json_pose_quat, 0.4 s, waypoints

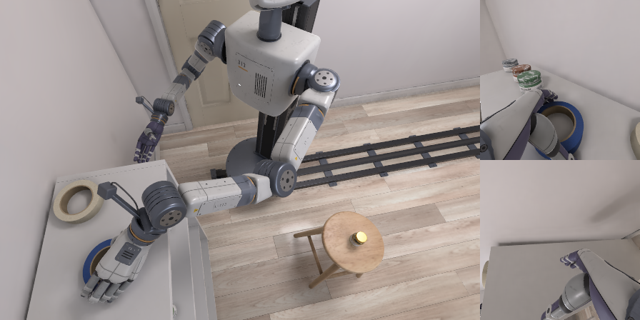R 520 -227 873, 61 75 25, 70 -36 -61, 96, tips 15 -12 123, 21 106 124, 4 106 125, -13 107 122, -28 104 102. L 819 85 1071, 31 -50 -81, -92 -36 -14, 96, tips 15 20 119, 21 -114 119, 4 -113 121, -12 -112 119, -28 -109 99. Base. Camera 695 373 1649, -40 -31 -86, -60 80 -1
{"right": {"position": [0.520, -0.227, 0.873], "rotation": [0.561, -0.609, -0.061, -0.557], "gripper": 0.096, "thumb": [0.015, -0.012, 0.123], "index": [0.021, 0.106, 0.124], "middle": [0.004, 0.106, 0.125], "ring": [-0.013, 0.107, 0.122], "little": [-0.028, 0.104, 0.102]}, "left": {"position": [0.819, 0.085, 1.071], "rotation": [0.116, 0.772, -0.555, 0.287], "gripper": 0.096, "thumb": [0.015, 0.020, 0.119], "index": [0.021, -0.114, 0.119], "middle": [0.004, -0.113, 0.121], "ring": [-0.012, -0.112, 0.119], "little": [-0.028, -0.109, 0.099]}, "base": [0.000, 0.000, 0.000]}

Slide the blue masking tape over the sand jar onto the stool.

{"right": {"position": [0.519, -0.228, 0.873], "rotation": [0.560, -0.611, -0.065, -0.555]}, "left": {"position": [0.818, 0.085, 1.072], "gripper": 0.091, "thumb": [0.015, 0.008, 0.124], "index": [0.021, -0.106, 0.123], "middle": [0.004, -0.108, 0.124], "ring": [-0.012, -0.103, 0.122], "little": [-0.028, -0.101, 0.104]}}
